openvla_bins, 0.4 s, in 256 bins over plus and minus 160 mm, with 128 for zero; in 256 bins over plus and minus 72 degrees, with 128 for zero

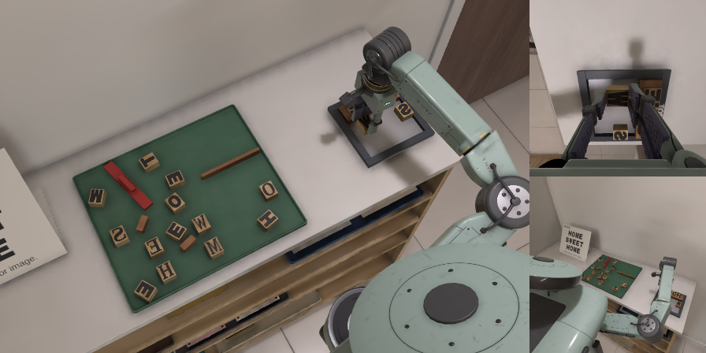R 234 -129 1355, 0 46 89, -46 -79 41, 35. Base. Camera 1226, -1 -45 -89

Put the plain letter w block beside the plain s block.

176 102 144 128 127 127 0 128 128 128
